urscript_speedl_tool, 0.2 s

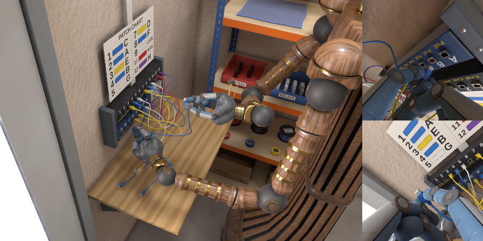R 74 800 1011, -96 4 26, 4 100 -2, 0, tips 0 21 147, 14 1 181, 0 -24 104, -14 1 181. L -145 1040 1089, -50 -2 87, -86 -4 -50, 0, tips 0 -34 117, 13 4 181, -1 7 149, -13 4 181. Base. Camera 1254, 3 66 75, 100 -5 0

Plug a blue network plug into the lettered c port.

speedl(in_tool([0.000, 0.000, 0.000, 0.00, 0.00, 0.00]), a=5) # right
rq_move(255) # right
set_thumb([0.000, 0.000, 0.000]) # right
set_index([0.000, 0.000, 0.000]) # right
set_middle([0.000, 0.000, 0.000]) # right
set_ring([0.000, 0.000, 0.000]) # right
speedl(in_tool([0.007, -0.041, 0.055, 0.00, 0.00, 0.00]), a=5) # left
rq_move(255) # left
set_thumb([0.000, 0.000, 0.000]) # left
set_index([0.000, 0.000, 0.000]) # left
set_middle([0.000, 0.000, 0.000]) # left
set_ring([0.000, 0.000, 0.000]) # left
set_base([0.000, 0.000, 0.00])
